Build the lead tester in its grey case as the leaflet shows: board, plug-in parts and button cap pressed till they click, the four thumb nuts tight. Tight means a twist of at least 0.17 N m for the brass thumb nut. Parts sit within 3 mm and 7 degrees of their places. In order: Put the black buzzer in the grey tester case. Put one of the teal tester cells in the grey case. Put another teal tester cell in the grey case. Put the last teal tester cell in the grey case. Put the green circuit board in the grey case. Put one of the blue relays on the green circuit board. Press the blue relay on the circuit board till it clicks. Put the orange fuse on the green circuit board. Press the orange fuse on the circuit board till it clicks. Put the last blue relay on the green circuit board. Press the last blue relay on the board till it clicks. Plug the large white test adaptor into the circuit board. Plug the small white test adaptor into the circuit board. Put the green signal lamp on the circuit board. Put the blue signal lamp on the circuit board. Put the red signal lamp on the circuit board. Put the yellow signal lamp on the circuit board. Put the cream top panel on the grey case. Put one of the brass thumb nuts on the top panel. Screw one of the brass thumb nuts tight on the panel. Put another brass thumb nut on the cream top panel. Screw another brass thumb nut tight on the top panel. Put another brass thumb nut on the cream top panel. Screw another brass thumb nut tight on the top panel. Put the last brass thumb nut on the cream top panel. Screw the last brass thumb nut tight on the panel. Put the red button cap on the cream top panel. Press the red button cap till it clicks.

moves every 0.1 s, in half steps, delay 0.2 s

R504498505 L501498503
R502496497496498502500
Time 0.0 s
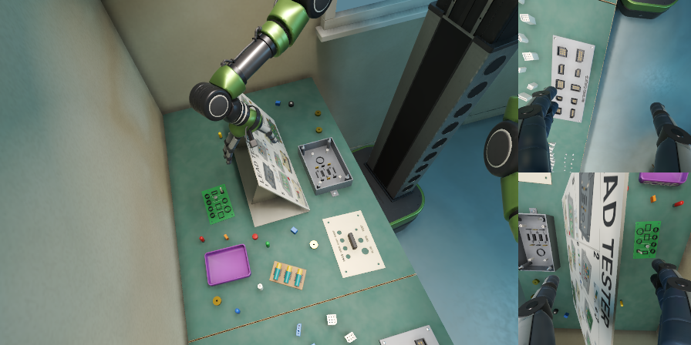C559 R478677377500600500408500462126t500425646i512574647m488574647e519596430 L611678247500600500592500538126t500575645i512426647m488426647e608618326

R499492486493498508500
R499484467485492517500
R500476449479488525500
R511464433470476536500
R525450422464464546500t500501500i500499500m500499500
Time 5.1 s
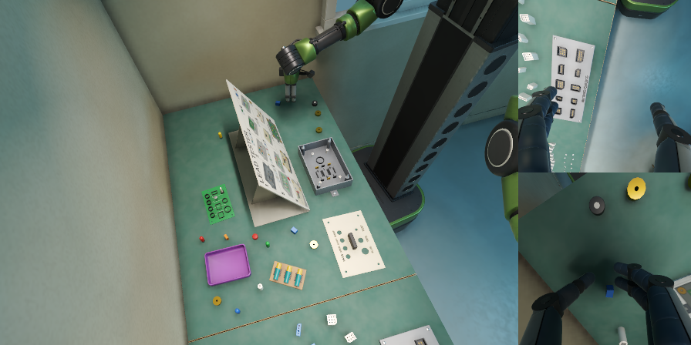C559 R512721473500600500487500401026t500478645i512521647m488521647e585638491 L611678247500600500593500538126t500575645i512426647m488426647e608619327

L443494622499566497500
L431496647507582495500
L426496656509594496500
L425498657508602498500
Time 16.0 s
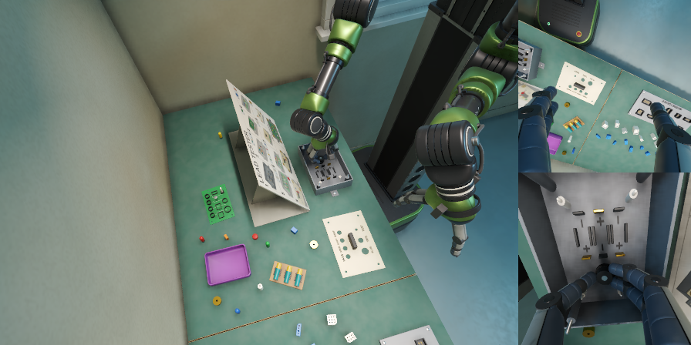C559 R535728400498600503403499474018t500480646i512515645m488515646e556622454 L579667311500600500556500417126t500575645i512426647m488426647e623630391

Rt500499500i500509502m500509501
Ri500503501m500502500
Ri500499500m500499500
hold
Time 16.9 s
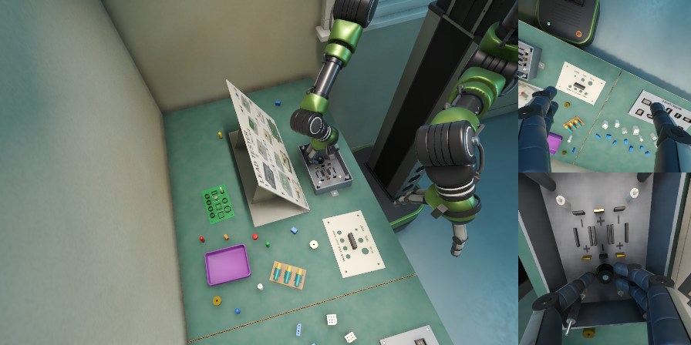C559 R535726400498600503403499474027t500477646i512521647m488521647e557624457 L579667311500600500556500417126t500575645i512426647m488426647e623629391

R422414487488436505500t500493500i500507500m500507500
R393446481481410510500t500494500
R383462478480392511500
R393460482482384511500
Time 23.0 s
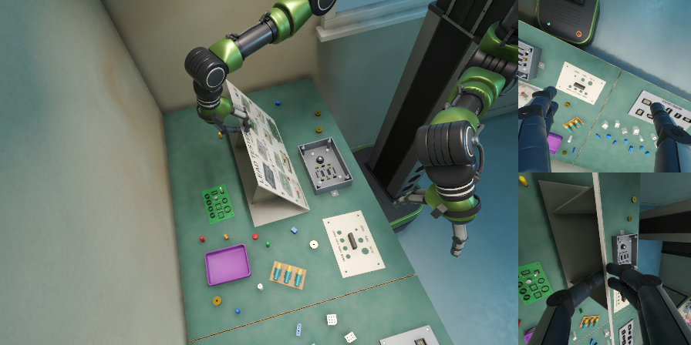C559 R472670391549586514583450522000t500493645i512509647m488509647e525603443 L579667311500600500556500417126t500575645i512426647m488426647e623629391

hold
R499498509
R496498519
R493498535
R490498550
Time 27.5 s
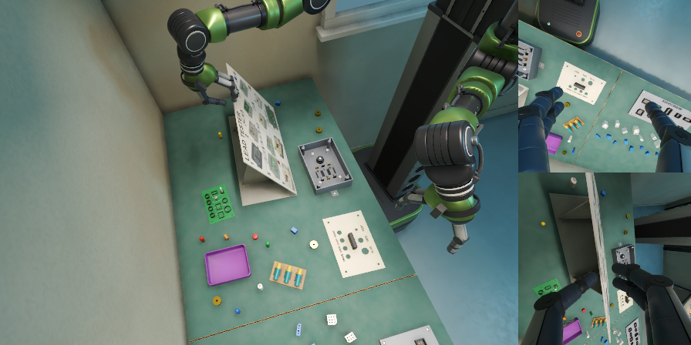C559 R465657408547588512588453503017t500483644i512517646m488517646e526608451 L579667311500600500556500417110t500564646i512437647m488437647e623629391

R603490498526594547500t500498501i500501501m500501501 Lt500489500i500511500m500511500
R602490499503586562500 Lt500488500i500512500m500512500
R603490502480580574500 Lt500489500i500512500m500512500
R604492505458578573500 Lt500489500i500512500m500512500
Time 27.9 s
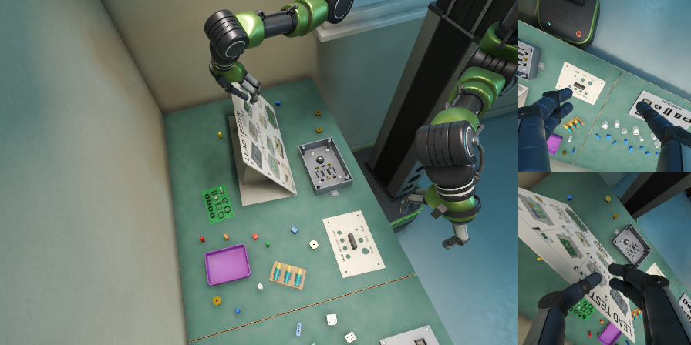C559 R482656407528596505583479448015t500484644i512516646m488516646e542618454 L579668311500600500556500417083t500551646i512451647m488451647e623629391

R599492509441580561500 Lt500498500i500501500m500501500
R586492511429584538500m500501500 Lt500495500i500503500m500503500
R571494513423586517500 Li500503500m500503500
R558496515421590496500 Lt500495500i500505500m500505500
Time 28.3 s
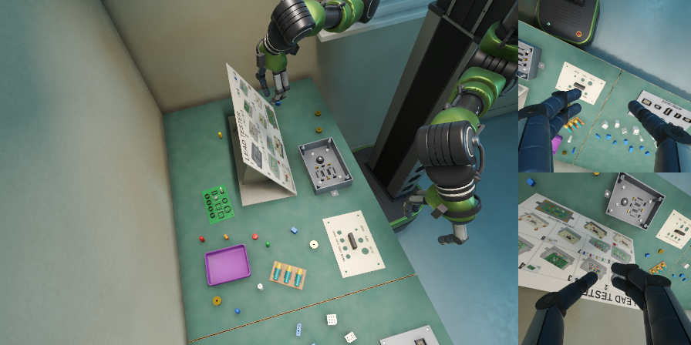C559 R498654407484595473556485418019t500481645i512518647m488517647e565628473 L580667311500600500556500417067t500543646i512459647m488459647e623629391

R547498518422590480500 Lt500496500i500505500m500505500
R540498519426592464500 Lt500495499
R535496520431590455500 Lt500498500
R530496520439590446500 Lt500495499i500504499m500504499
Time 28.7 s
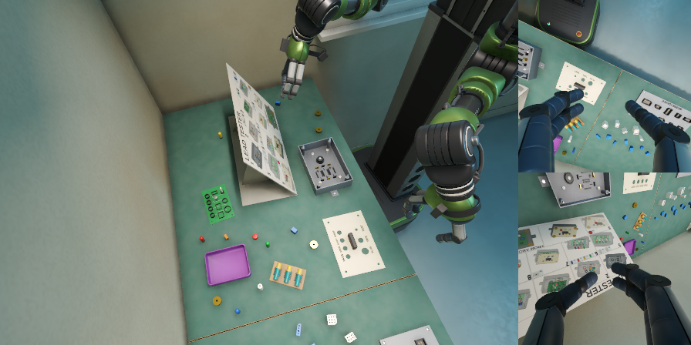C559 R507654409467577445507444417019t500481645i512518647m488518647e577630488 L579667311500600500556500417056t500537646i512464647m488464647e623630391

R527496521443590439500 Lt500501500i500501500m500501500
R523496520449590433500 Lt500501500
R522496522454588427500
R520494525462586422500
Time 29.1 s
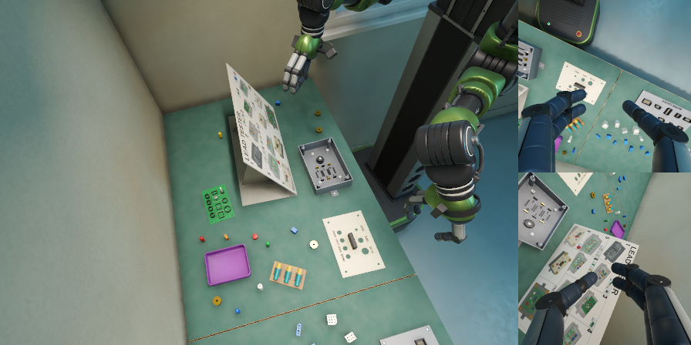C559 R511653412460569439447429454019t500481645i512518647m488518647e583629494 L579667311500600500556500417053t500535645i512466647m488466647e623630391

R519494527467584418500
R516492532472584417500
R515492539480584414500
R513492549488584414500
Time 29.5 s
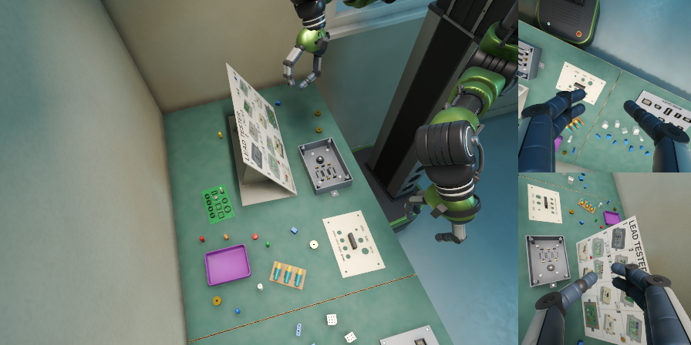C559 R514652416464575445409459505019t500481645i512518647m488518647e587629494 L579667311500600500556500417053t500536645i512465647m488465647e623630391

R510492562498586416500
R506490577510590423500
R499488592522594430500
R498488607535598440500
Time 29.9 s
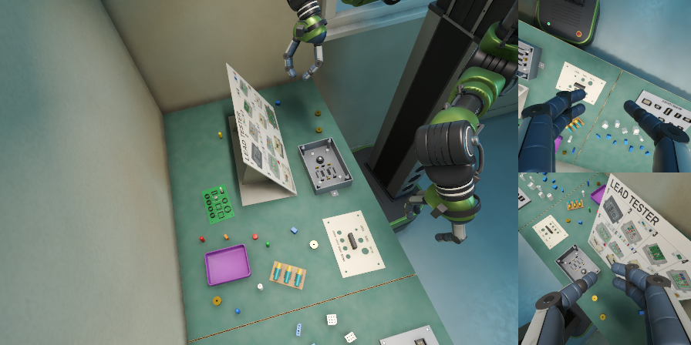C559 R516651426479588457416506554019t500481645i512518647m488518647e588629492 L579667311500600500556500417053t500536645i512465647m488465647e623630391

R495488615544602449500
R495488624546604457500
R494486626541604466500
R496488611526592478500
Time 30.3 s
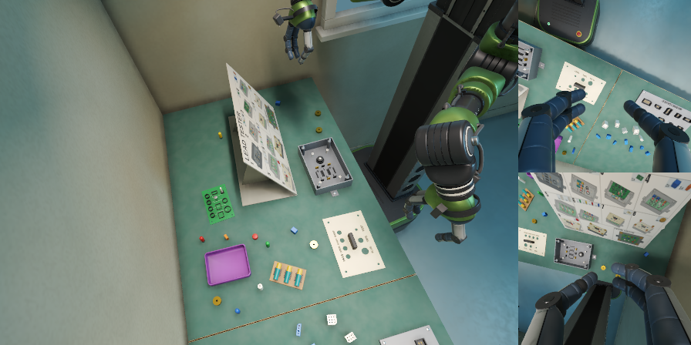C559 R515649446494599487464510593019t500481645i512518647m488518647e589629490 L579667311500600500556500417053t500536645i512465647m488465647e623630391

R498492587514574492500
R501496554507546500500
hold
hold
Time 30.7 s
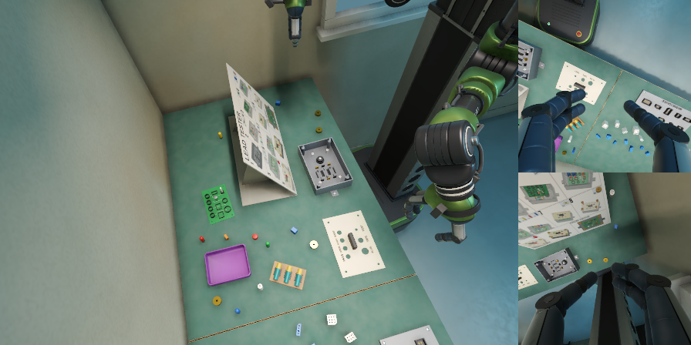C559 R515648462501600499511501599019t500481645i512518647m488518647e594628488 L579667311500600500556500417053t500536645i512465647m488465647e623630391

hold
hold
hold
hold
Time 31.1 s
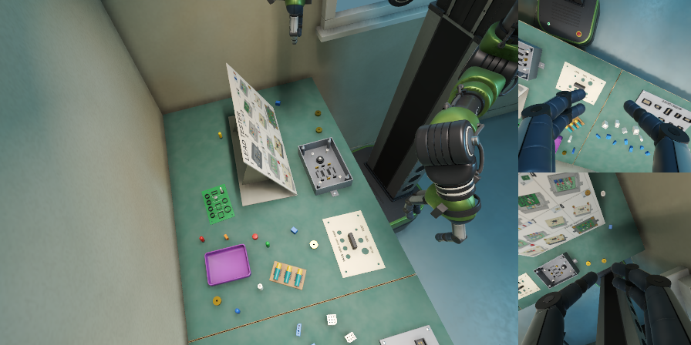C559 R515648463500600500514500599019t500481645i512518647m488518647e595628488 L579667311500600500556500417053t500536645i512465647m488465647e623630391

L503498502
hold
hold
hold
hold
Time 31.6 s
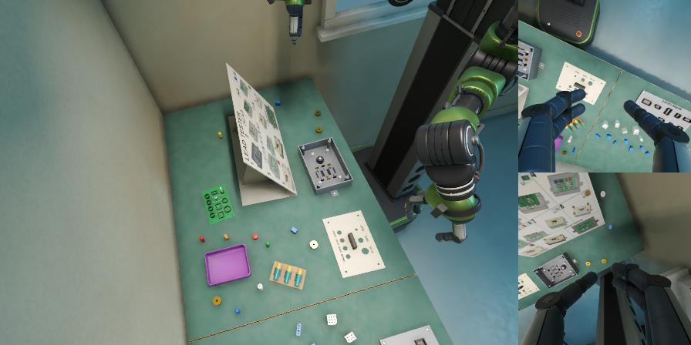C559 R515648463500600500514500599019t500481645i512518647m488518647e595628488 L580667311500600500556500417053t500536645i512465647m488465647e623629391

B505506500
B513516500
B523528500
B531537500
B537544501
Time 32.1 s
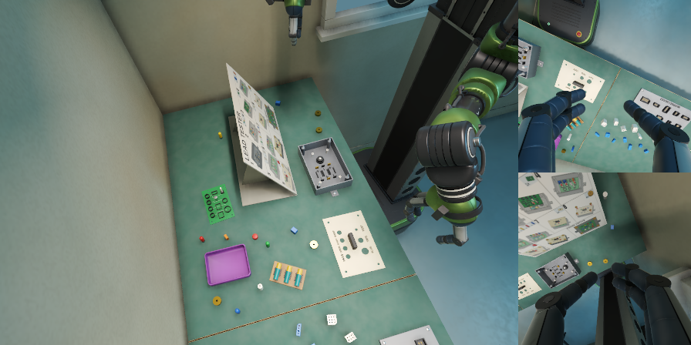C559 R513648458500600500514500599019t500481645i512518647m488518647e593628481 L578666306500600499556499417053t500536645i512465647m488465647e621629384

B540547501
B540547501
B537544500
B531537500
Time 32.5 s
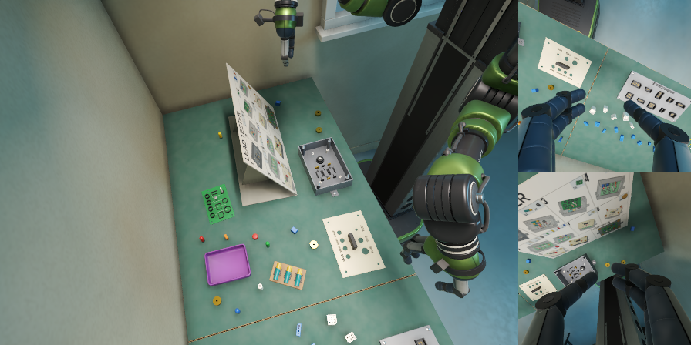C559 R504648431500600501513499599019t500481645i512518647m488518647e585628457 L570668279500600500556500417053t500536645i512465647m488465647e613629360

B523528500
B514517500
B506507500
hold
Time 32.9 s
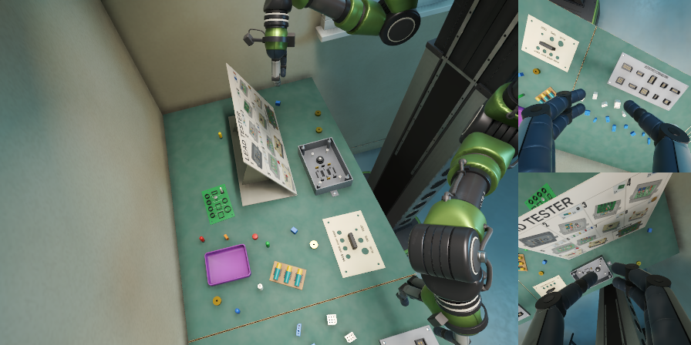C559 R500648415500600501513499599019t500481645i512518647m488518647e580628441 L565668264500600500556500417053t500536645i512465647m488465647e609629345

hold
hold
hold
hold
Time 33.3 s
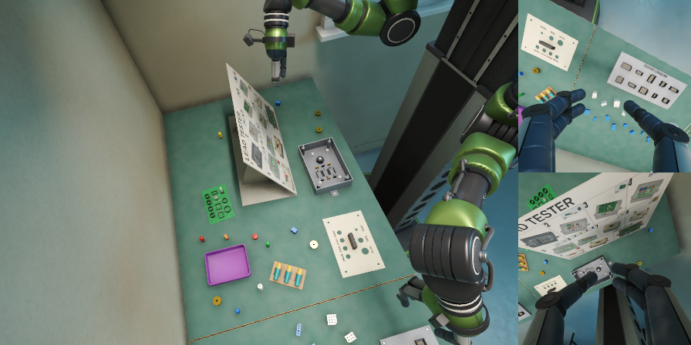C559 R500648417500600500513500599019t500481645i512518647m488518647e580628441 L565667266500600500556500417053t500536645i512465647m488465647e609629345

hold
hold
hold
hold
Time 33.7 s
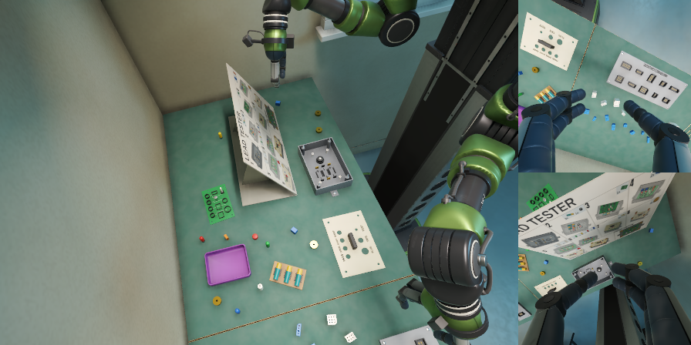C559 R499648416500600501513499599019t500481645i512518647m488518647e580628441 L565668264500600500556500417053t500536645i512465647m488465647e608630344

L483510513500504500500
L459524522500510500500
L425544537500520500500
L402556549500528500500
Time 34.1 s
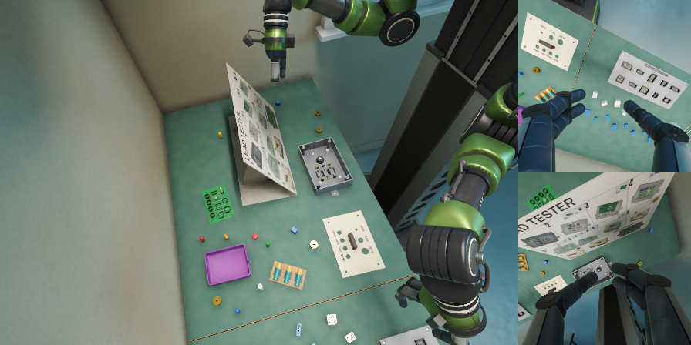C559 R500648416500600500513500599019t500481645i512518647m488518647e580628441 L562669266500600500555500416053t500536645i512465647m488465647e609630344

L384566560500536500500
L378570565501542503500
L376572569501546503500
L374572568501550503500
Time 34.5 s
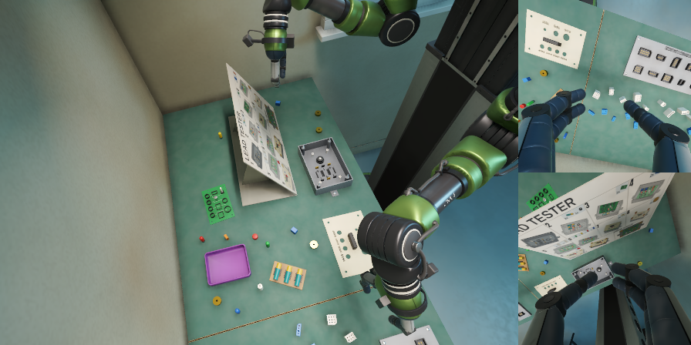C559 R500648416500600501513499599019t500481645i512518647m488518647e580628441 L544680275501600500538499407053t500536645i512465647m488465647e607630341

L376574566501550503500
L376574566501550503500
L377574564501550503500
L377574564501548503500
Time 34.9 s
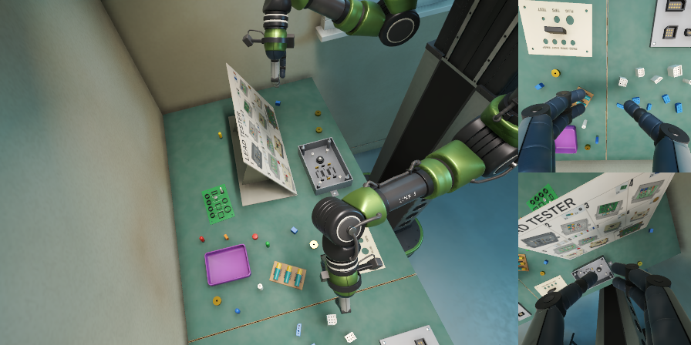C559 R500648416500600500513499599019t500481645i512518647m488518647e580628441 L522692286501600499509499400053t500536645i512465647m488465647e600630336

L380578562501544503500
L388582560501540503500
L412586548502534501500
L438584535502526501500
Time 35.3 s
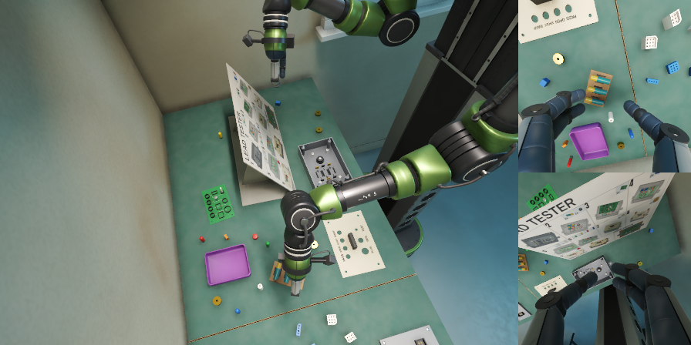C559 R500648416500600500513499599019t500481645i512518647m488518647e580628441 L501706297501600499482499402053t500536645i512465647m488465647e586628333

L468568519
L488548509
L499526502501502503500
hold
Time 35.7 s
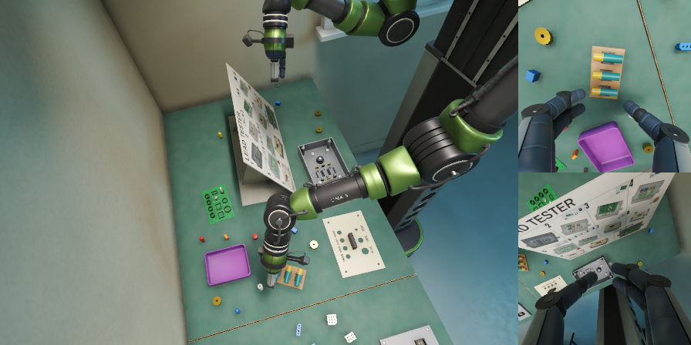C559 R499648416500600500513500599019t500481645i512518647m488518647e580628441 L493719301501600500471500404053t500536645i512465647m488465647e575626332

hold
hold
hold
hold
hold
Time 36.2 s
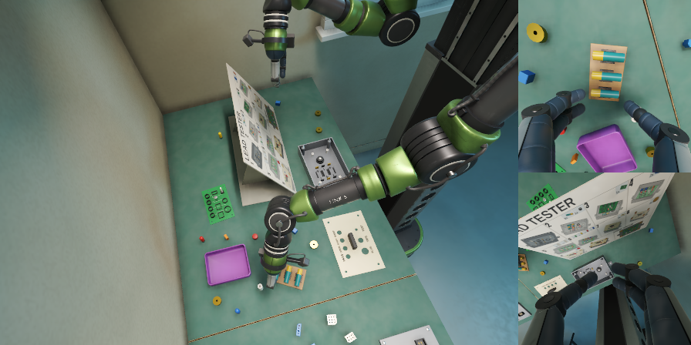C559 R500648416500600500513500599019t500481645i512518647m488518647e580628441 L493720301500600500471500404053t500536645i512465647m488465647e574625332

hold
hold
L501498498
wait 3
L501506498
L501516498
L502532497500502500500
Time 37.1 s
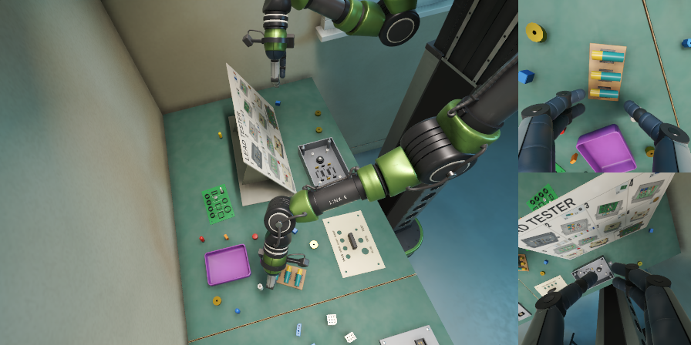C559 R500648416500600500513500599019t500481645i512518647m488518647e580628441 L493720301500600500471500404053t500536645i512465647m488465647e574625332

L501544498
L501542498
L500530500
L503516499
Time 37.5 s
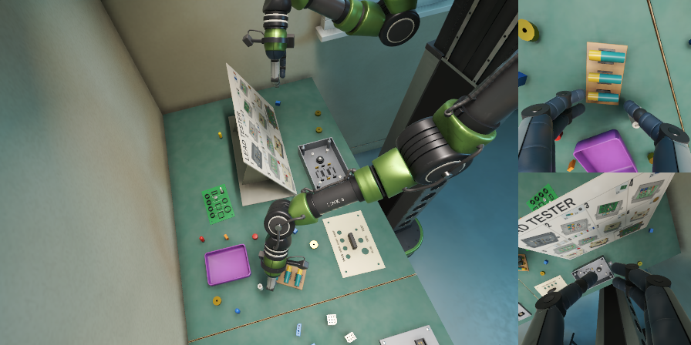C559 R500648416500600500513500599019t500481645i512518647m488518647e580628441 L493726301500600500470500405053t500536645i512465647m488465647e569624331

hold
hold
L502498501t500496500i500504500m500504500
Lt500495500i500505500m500505500
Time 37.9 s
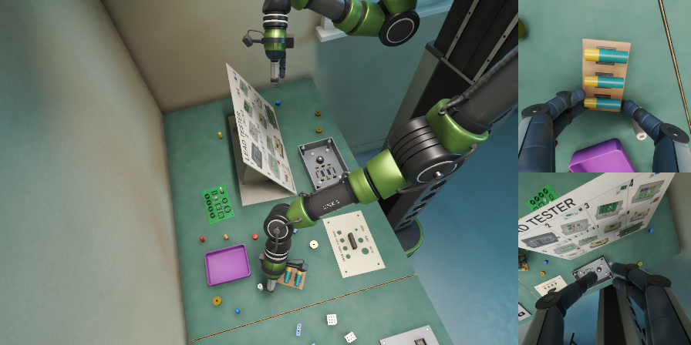C559 R500648416500600500513500599019t500481645i512518647m488518647e580628441 L493729301500600500470500405053t500536645i512465647m488465647e567623331

Lt500495500i500505500m500505500
Lt500495500i500505500m500505500
Lt500499500i500501500m500501500
Lt500496499i500503499m500504499
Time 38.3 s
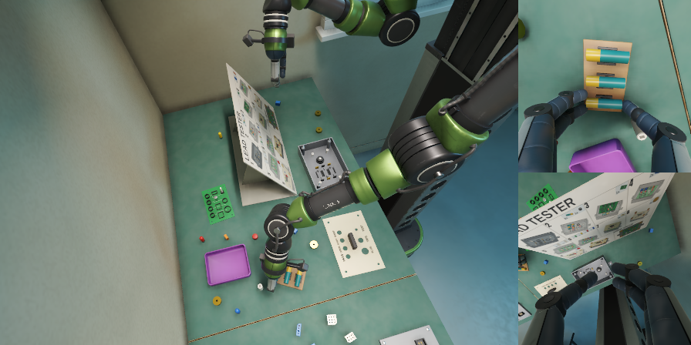C559 R500648416500600500513500599019t500481645i512518647m488518647e580628441 L493729301500600500470500405046t500532645i512469647m488469647e567623331

Lt500495499i500504499
Lt500494499i500505499m500506499
hold
hold
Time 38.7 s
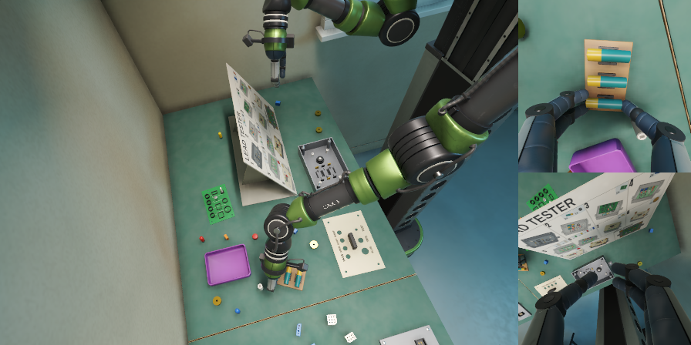C559 R500648416500600500513500599019t500481645i512518647m488518647e580628441 L493729301500600500470500405044t500531645i512470647m488469647e567623331

L503474499
L502446504
L514412524
L526396555
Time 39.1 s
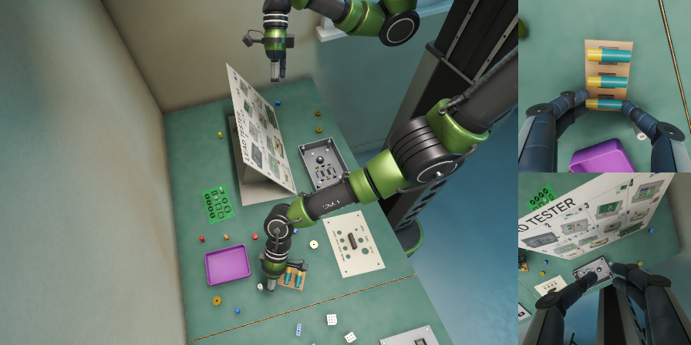C559 R499648416500600500513500599019t500481645i512518647m488518647e580628441 L493727301500600500470500405043t500531645i512471647m488470647e570624331

L545410593
L560440623
L569472643
L571488648
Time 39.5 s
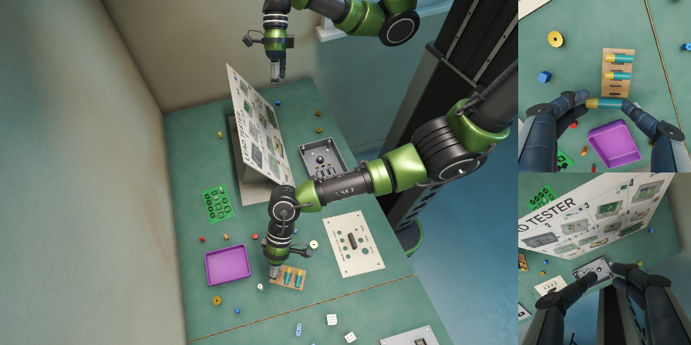C559 R500648416500600500513500599019t500481645i512518647m488518647e580628441 L497712311499600500470500405043t500531645i512471647m488470647e586629336

L571498648501492498500
L571500648501482498500
L572500651500468500500
L573500652500456500500
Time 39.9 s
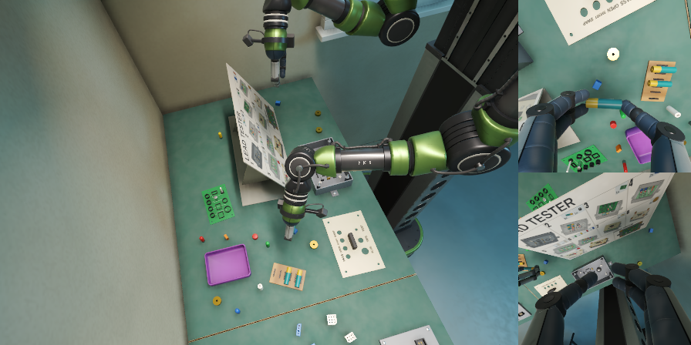C559 R500648416500600500513500599019t500481645i512518647m488518647e580628441 L509709336500600499472499404043t500531645i512471647m488470647e596630339

L573502652500448500500
L572502651501446498500
L571510648503448499500
L566520641503454499500
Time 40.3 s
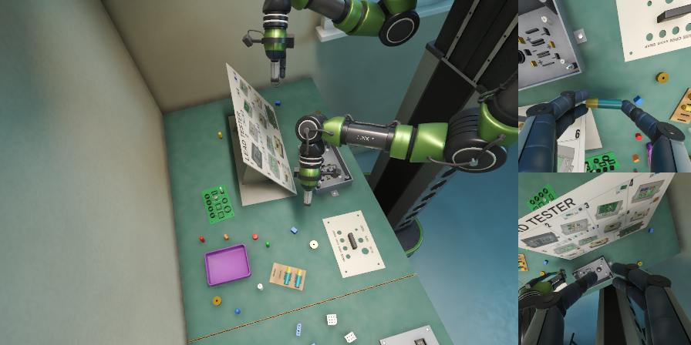C559 R500648416500600500513499599019t500481645i512518647m488518647e580628441 L521709361499600498497498400043t500531645i512471647m488470647e595630342

L552546605501466498500
L534566564499478497500
L518568529499488497500
L507554511501494498500
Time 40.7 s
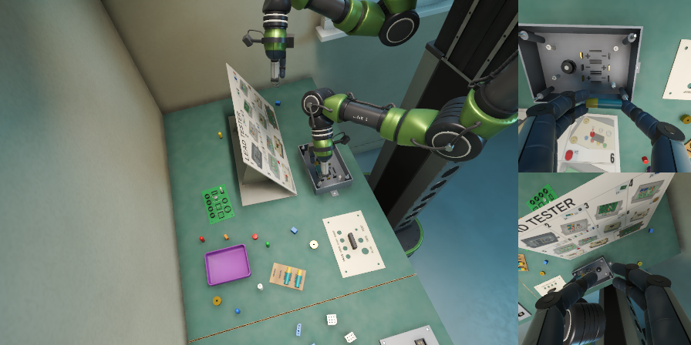C559 R500648416500600500513500599019t500481645i512518647m488518647e580628441 L531714383499600498522498402043t500531645i512471647m488470647e588628350

L502530504
hold
hold
hold
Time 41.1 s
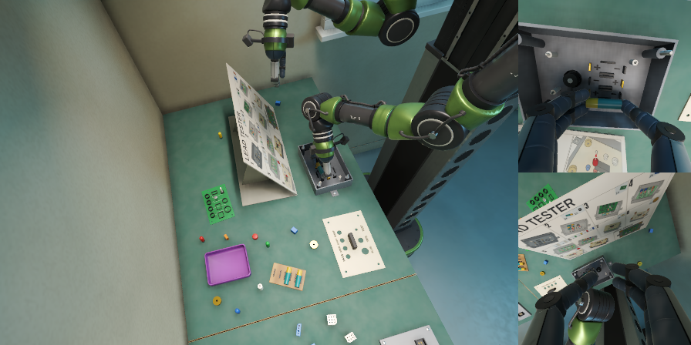C559 R499648416500600500513500599019t500481645i512518647m488518647e580628441 L533723385500600498526498403043t500531645i512471647m488470647e585627353

hold
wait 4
L502502497500502500500
L503506495503504499500
L503512495
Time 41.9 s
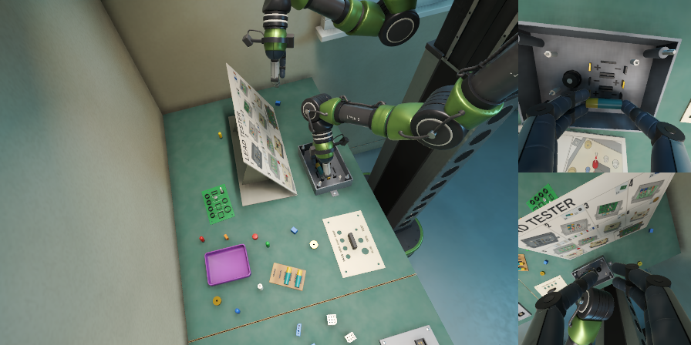C559 R500648416500600500513500599019t500481645i512518647m488518647e580628441 L532723385500600498525498403043t500531645i512471647m488470647e585627353

L505516496
L504520498
L503520499
L500514500
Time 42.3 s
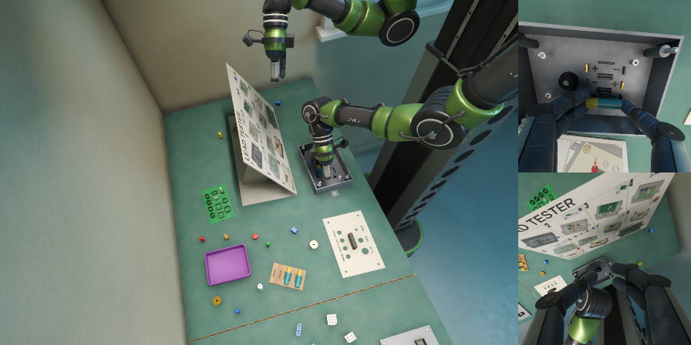C559 R500648416500600500513500599019t500481645i512518647m488518647e580628441 L533726385501600499524499403043t500531645i512471647m488470647e584627353

hold
L503504499
hold
hold
Lt500496499i500502500m500504499
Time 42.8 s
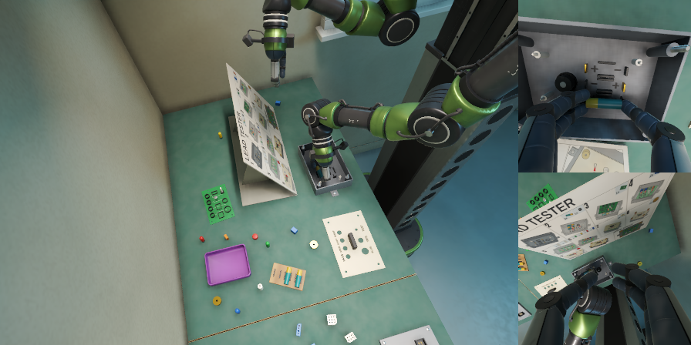C559 R500648416500600500513500599019t500481645i512518647m488518647e580628441 L533727385500600500524499403043t500531645i512471646m488470647e583626354

Lt500499500i500501500m500501500
Lt500501500i500499500m500499500
Lt500502500i500498500m500498500
Lt500503500i500496500m500496500
Lt500503500
Li500495501m500497500
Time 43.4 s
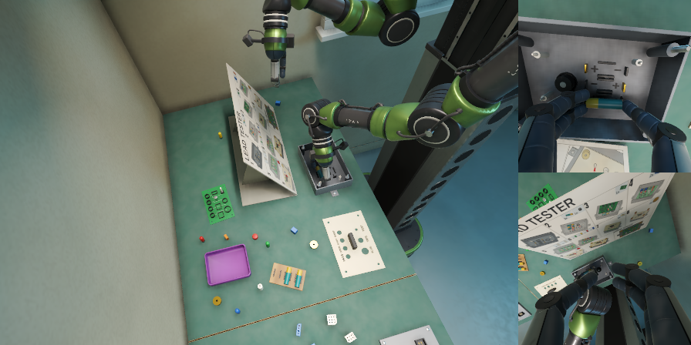C559 R500648416500600500513500599019t500481645i512518647m488518647e580628441 L533728385501600500524499403046t500533645i512471646m488468647e583627354

Lt500502500i500495501
Lt500502500i500494501
Li500493501
hold
Li500492501
hold
Li500494501
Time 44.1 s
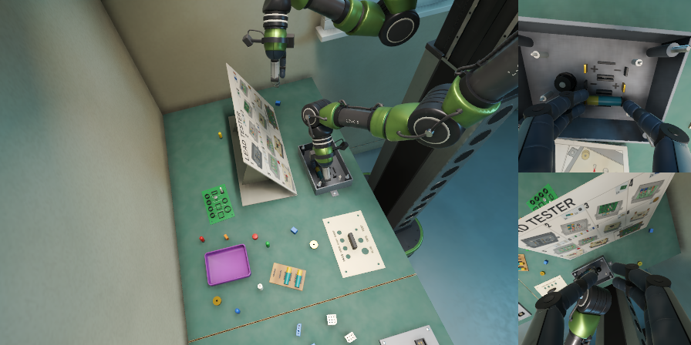C559 R500648416500600500513500599019t500481645i512518647m488518647e580628441 L533728385501600500524500403051t500535645i512469646m488465647e583627354

L503494499i500500501
L501474498m500501500
L500448496t500494499i500505499m500505499
L497418482499504502500t500489499i500508499m500508499
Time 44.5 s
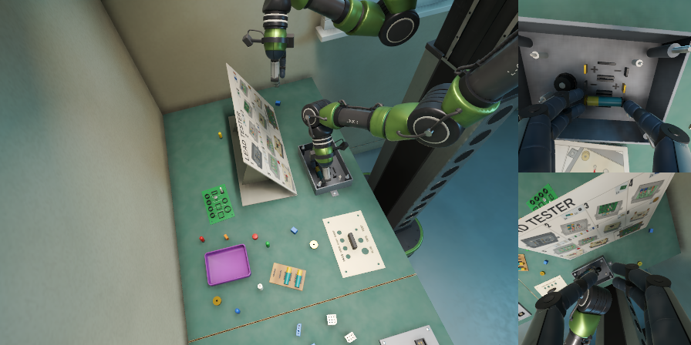C559 R500648416500600500513500599019t500481645i512518647m488518647e580628441 L533727385501600499524499403055t500536645i512463647m488465647e584627353

L493400461499506502500t500488498i500509498m500509499
L482416420500512500500t500495499i500505499m500504499
L471448383500516500500t500505501i500498501m500497501
L464478356500522500500t500511502i500494501m500492501
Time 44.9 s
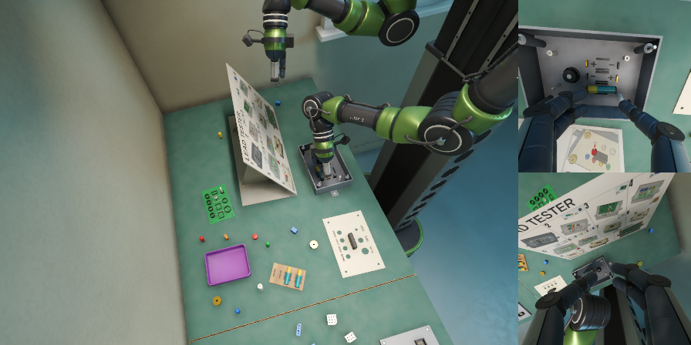C559 R500648416500600500513500599019t500481645i512518647m488518647e580628441 L531714381500600499521499402036t500525644i512471646m488473646e592629346

L461492345499526502500i500494501
L460498342497528501500
L462500343497528501500
L461498345497530501500t500501500
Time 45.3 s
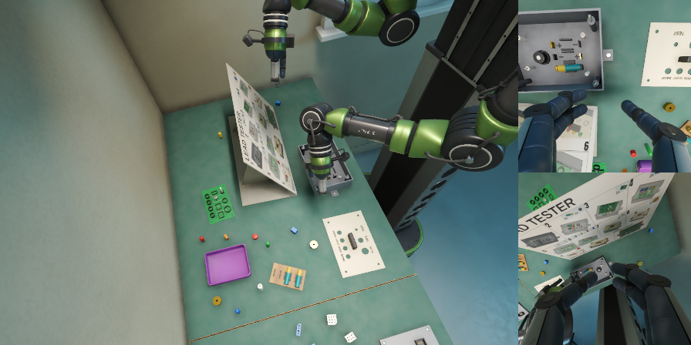C559 R500648416500600500513500599019t500481645i512518647m488518647e580628441 L525709358500600501509501400051t500534645i512466647m488467646e599630339

L461498345499530502500m500499500
L459498344498530503500
L461502345498530503500
L461508345496528502500
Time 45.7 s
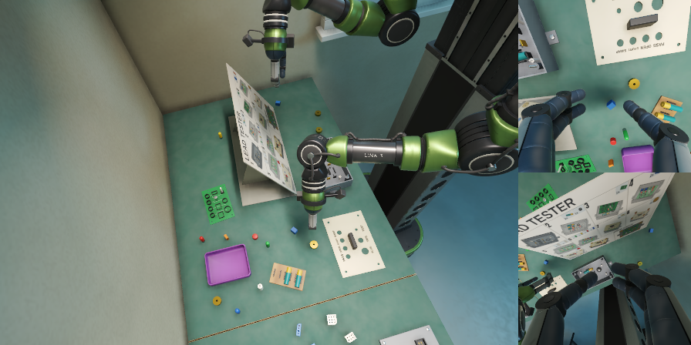C559 R500648416500600500513500599019t500481645i512518647m488518647e580628441 L518709331501600501491501400053t500536645i512465647m488466646e601630337

L461516352496524502500
L468534377496520502500
L477550408497516501500
L489552447
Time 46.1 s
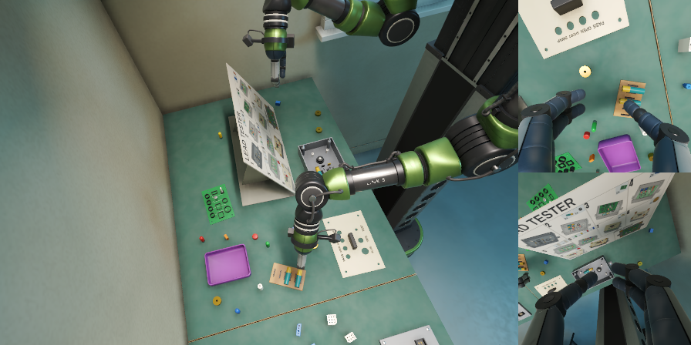C559 R500648416500600500513500599019t500481645i512518647m488518647e580628441 L511711306500600501476501403053t500536645i512465647m488465646e595630336

L497542477
L501524494
L503510499499500502500
hold
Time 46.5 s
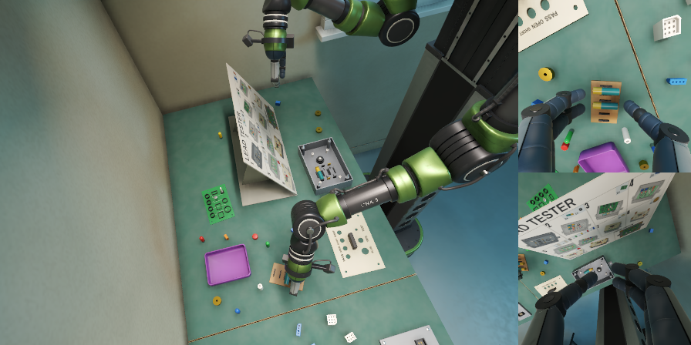C559 R500648416500600500513500599019t500481645i512518647m488518647e580628441 L508719296500600500471500404053t500536645i512465647m488465646e590629334

L502500501
hold
hold
hold
L501506498
